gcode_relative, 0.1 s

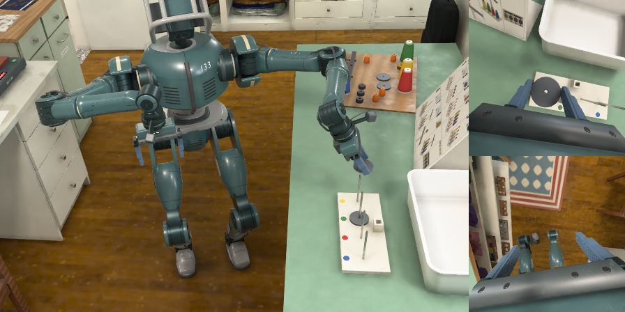R 392 -140 209, 0 0 -100, 0 -100 0, 110. L 568 435 172, 16 47 -87, 94 -34 -1, 56. Base. Camera 1617 -140 1168, -76 14 -63, 23 97 -7

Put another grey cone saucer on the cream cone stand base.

T2 G91 G1 X0.4 Y-0.7 Z-2.9 A0.0 B0.0 C0.0 S46.8
